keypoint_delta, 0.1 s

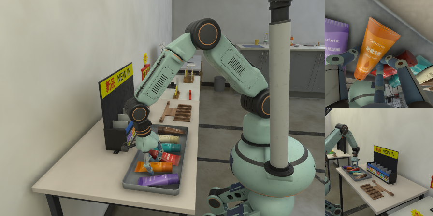R -39 540 708, 22 97 10, 19 -15 97, 33, tips 0 -54 148, 7 7 147, -7 7 147. Base. Camera 567, 0 39 92, 100 1 0

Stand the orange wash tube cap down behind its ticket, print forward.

R500500500503497515497501485t500515499i496493497m504491496 B500500500
